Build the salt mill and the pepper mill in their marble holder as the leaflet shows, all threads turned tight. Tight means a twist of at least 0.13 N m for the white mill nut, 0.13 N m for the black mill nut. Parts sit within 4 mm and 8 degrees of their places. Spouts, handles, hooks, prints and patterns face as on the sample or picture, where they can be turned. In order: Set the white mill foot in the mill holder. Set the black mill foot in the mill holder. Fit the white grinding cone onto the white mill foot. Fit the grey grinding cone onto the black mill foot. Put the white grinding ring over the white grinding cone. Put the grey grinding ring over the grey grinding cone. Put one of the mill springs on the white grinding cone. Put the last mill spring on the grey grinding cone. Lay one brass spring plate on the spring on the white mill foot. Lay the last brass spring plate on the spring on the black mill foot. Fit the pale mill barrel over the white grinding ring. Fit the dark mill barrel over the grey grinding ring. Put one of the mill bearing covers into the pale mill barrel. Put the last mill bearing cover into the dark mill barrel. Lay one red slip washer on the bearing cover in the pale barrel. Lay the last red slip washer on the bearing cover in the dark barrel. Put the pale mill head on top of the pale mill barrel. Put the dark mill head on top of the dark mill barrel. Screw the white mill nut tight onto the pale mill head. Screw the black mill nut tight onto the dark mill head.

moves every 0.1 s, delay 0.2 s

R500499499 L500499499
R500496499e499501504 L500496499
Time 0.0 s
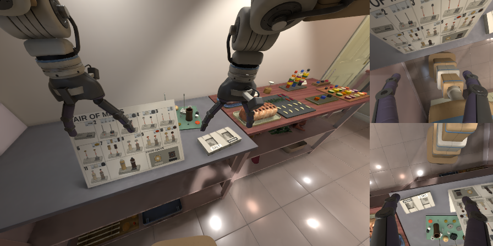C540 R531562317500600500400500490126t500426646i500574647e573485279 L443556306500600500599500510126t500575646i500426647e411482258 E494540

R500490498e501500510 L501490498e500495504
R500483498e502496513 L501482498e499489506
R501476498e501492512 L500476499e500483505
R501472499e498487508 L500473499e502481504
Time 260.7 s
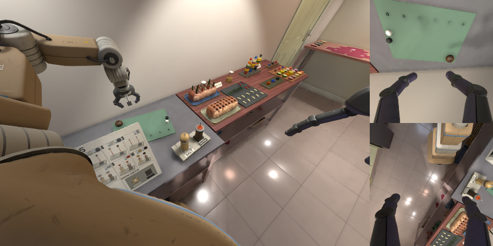C549 R579559283500600500414500550126t500426646i500574647e597488231 L417609380478592532418500443060t500539646i500462646e398525322 E530548

L460534509500493500500e496525501
L464538509500495500500e500523502
Re498501503 L467542509e504524504
L471544509e509524505
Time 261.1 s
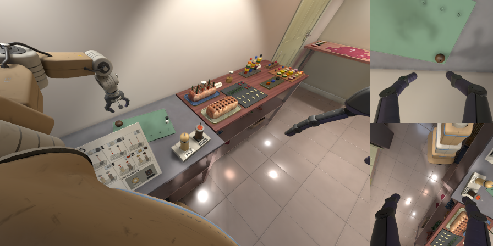C549 R579559283500600500414500550126t500426646i500574647e597488231 L399624384475593528425500434060t500539646i500462646e395535321 E530548

L473546509
L477543508
L482537506
L488529504
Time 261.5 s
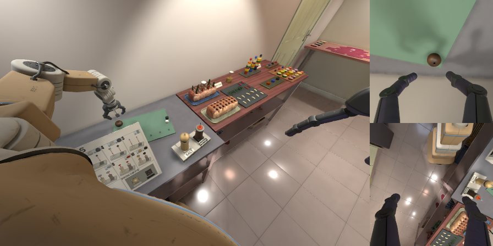C549 R579559283500600500414500550126t500426646i500574647e597488231 L387641388475593527425499434060t500539646i500462646e398543323 E530548

L494518502
L498509500
L501503499
hold
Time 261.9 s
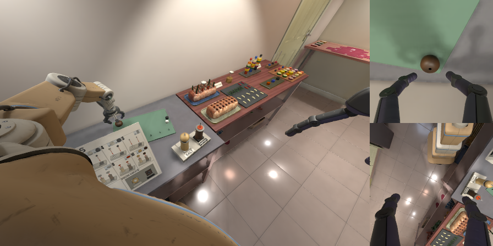C549 R579559283500600500414500550126t500426646i500574647e597488231 L381653390475593528425500434060t500539646i500462646e406555325 E530548

L502498498
hold
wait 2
L501497497
L502497497
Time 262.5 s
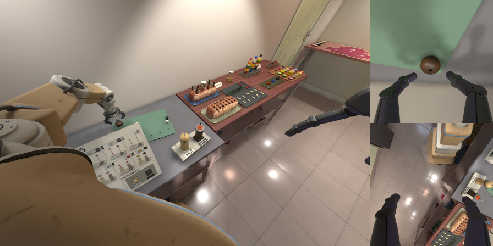C549 R579559283500600500414500550126t500426646i500574647e597488231 L382653391475593528425500434060t500539646i500462646e407555326 E530548

hold
hold
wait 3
L501501498
L501505498
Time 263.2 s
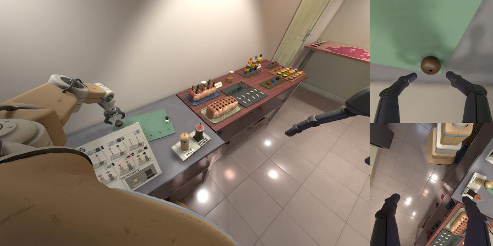C549 R579559283500600500414500550126t500426646i500574647e597488231 L382653391475593528425500434060t500539646i500462646e406555325 E530548

L501509498
L501511498
L501510498
L501506497t500495500i500505500
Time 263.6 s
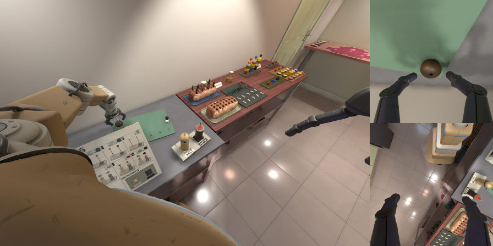C549 R579559283500600500414500550126t500426646i500574647e597488231 L382658391476593528425500434060t500539646i500462646e410560326 E530548

L501502497
L500500497t500495500i500505500
L500499497t500495500i500505500
Lt500495500i500505500
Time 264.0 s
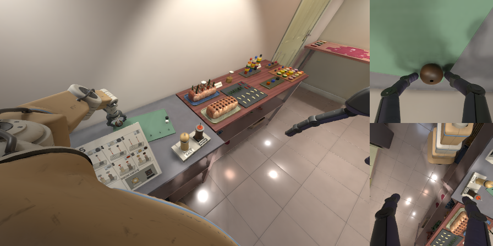C549 R579559283500600500414500550126t500426646i500574647e597488231 L382660391475593528425500434051t500534646i500466646e413564325 E530548

L501498497t500495500i500505500
L501498497t500499500i500501500
Lt500496499i500507499
L501498497t500492498i500513497
Lt500489497i500517496
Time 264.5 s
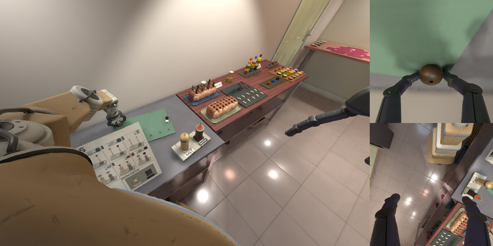C549 R579559283500600500414500550126t500426646i500574647e597488231 L382661391475593528425500434044t500530646i500470647e413564325 E530548

hold
L501496497t500488497i500517496
L501491497
L502483497
L508476496500501500500
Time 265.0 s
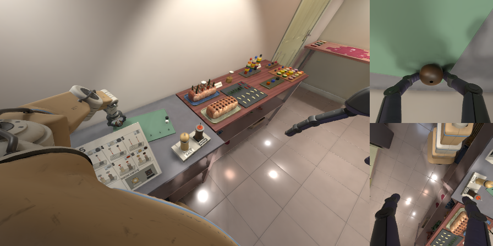C549 R579559283500600500414500550126t500426646i500574647e597488231 L382660391475593528425500434042t500530646i500471646e413564325 E530548

L518471493
L532469490500502500500
L543471488500503500500
L549475487500504500500e499481503
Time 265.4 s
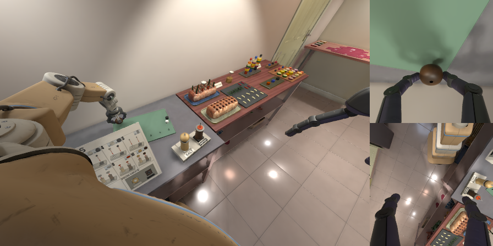C549 R579559283500600500414500550126t500426646i500574647e597488231 L388651389476593529424500435042t500529646i500471646e405553325 E530548

L551479487499504500500
L552482487499503500500
L552485487500503500500
L553486486500504500500
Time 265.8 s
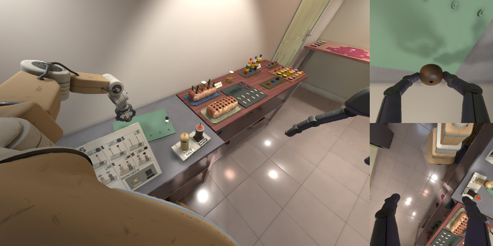C549 R579559283500600500414500550126t500426646i500574647e597488231 L409641385477593530420500440042t500529646i500471646e402544325 E530548

L553486486499504500500
L553486486499504500500e529496513
L553486486500504500500e533495513
L554487486500504500500e535496512
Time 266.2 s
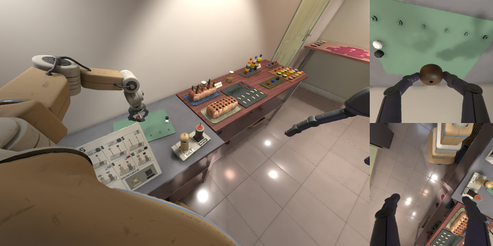C549 R579559283500600500414500550126t500426646i500574647e597488231 L431636379479593531417500444042t500529646i500471646e409542329 E530548

L553487486500504500500e538495511
L554486486500505500500e543490510
L553486486499504500500e546489508
Re499501503 L553486487499504500500e549485503
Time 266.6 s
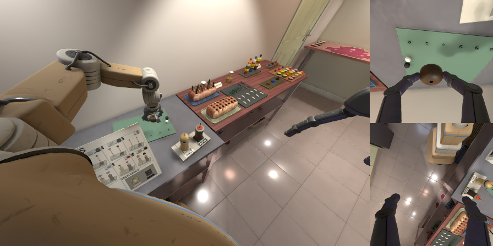C549 R579559283500600500414500550126t500426646i500574647e596488231 L457630373481592533413500451042t500529646i500471646e427538335 E530548

L553486487500504500500e550487500
L553486486500504500500e549488496
L553486486500504500500e550488492
L554486486500504500500
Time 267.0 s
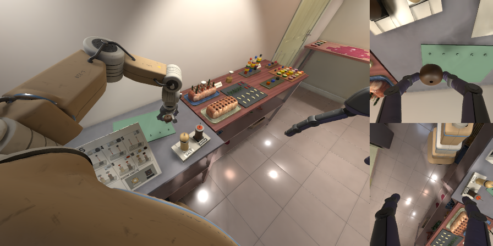C549 R579559283500600500414500550126t500426646i500574647e596488231 L477625369483593534411500455042t500529646i500471646e442534335 E530548

L553487486500504500500
L552488486500504499500e549494481
L550489487500504499500e549495477
L544490489
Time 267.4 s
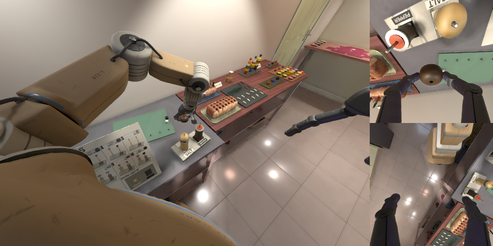C549 R579559283500600500414500550126t500426646i500574647e596488231 L500620363485593534408499460042t500529646i500471646e463530331 E530548

L534494490500502500500
L523497493
L512499496501501499500
L504499498
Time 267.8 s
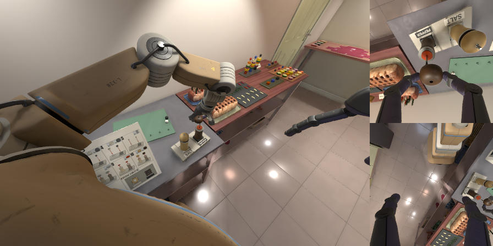C549 R579559283500600500414500550126t500426646i500574647e596488231 L519617359486593535407499464042t500529646i500471646e482530320 E530548

hold
hold
hold
hold
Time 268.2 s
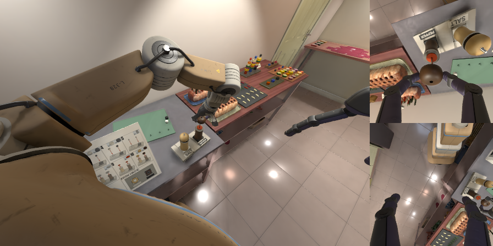C549 R579559283500600500414500550126t500426646i500574647e596488231 L520617359487593535407500464042t500529646i500471646e483530319 E530548

hold
L498499499
L496500500
hold
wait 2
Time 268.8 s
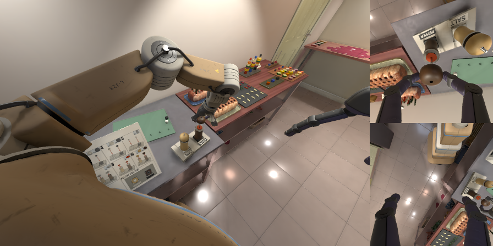C549 R579559283500600500414500550126t500426646i500574647e596488231 L520618359487593535407500464042t500529646i500471646e483531320 E530548

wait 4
L498500498499500501500
L498502498
L498503499
L498503499
L498503498
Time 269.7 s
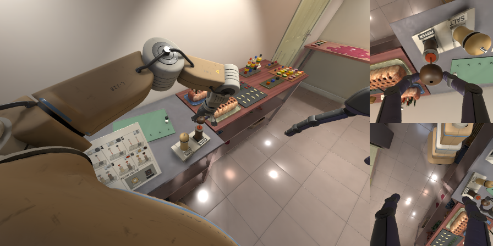C549 R579559283500600500414500550126t500426646i500574647e596488231 L520618359486593535407499464042t500529646i500471646e483531319 E530548

L498502498
L498502499
L498501499
hold
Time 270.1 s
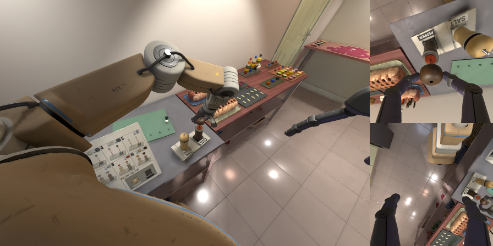C549 R579559283500600500414500550126t500426646i500574647e596488231 L519620359486593534407499464042t500529646i500471646e484533319 E530548

hold
L498503499500500499500
L498507499
L499513498501500499500
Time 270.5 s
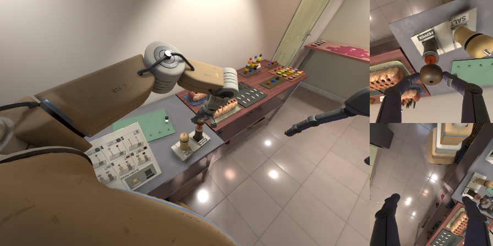C549 R579559283500600500414500550126t500426646i500574647e596488231 L519621359486593535407499464042t500529646i500471646e483533320 E530548

L499518498
L499516499
L499510499
L498505498
